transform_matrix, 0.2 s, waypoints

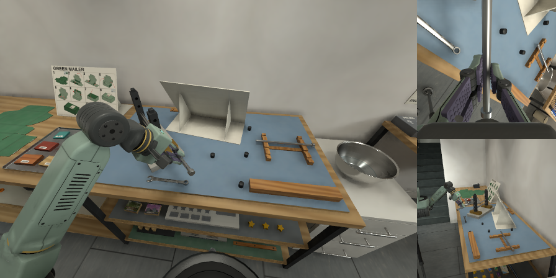R 584 114 187, 44 -38 -81, 51 -65 57, 10. Base. Camera 240 3 561, 75 3 -66, 3 -100 0
matrix: 0.742 0.506 0.441 0.584 0.664 -0.645 -0.377 0.114 0.094 0.572 -0.815 0.187; gripper: 0.010
base: 0.000 0.000 0.000

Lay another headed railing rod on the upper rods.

matrix: 0.740 0.507 0.443 0.608 0.666 -0.645 -0.375 0.134 0.095 0.572 -0.815 0.187; gripper: 0.000
